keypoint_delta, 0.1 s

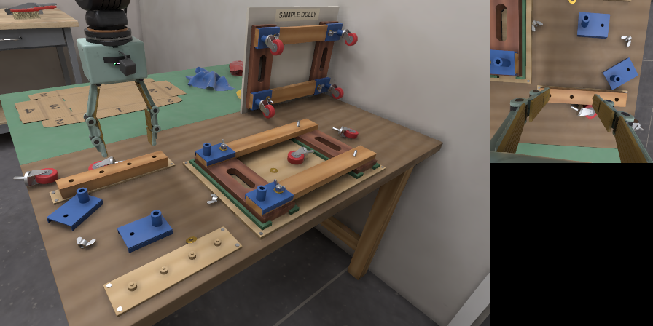R -266 388 667, 2 100 -1, -83 1 -55, 107. Base. Camera 1297, 4 54 84, 100 -7 0

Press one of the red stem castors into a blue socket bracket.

R462505510495502509493499495 B500500500
